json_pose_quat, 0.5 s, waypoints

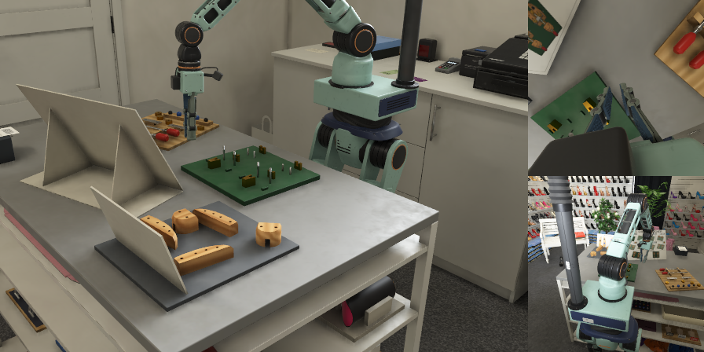R 586 -135 95, 7 3 -100, -35 -94 -6, 21. Base. Camera 1454 1177 638, -61 -69 -40, -75 66 1
{"arm": {"position": [0.586, -0.135, 0.095], "rotation": [0.023, -0.983, 0.177, -0.029], "gripper": 0.021}, "base": [0.000, 0.000, 0.000]}

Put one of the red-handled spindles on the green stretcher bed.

{"arm": {"position": [0.606, -0.300, 0.103], "rotation": [0.071, -0.896, 0.434, -0.062]}}
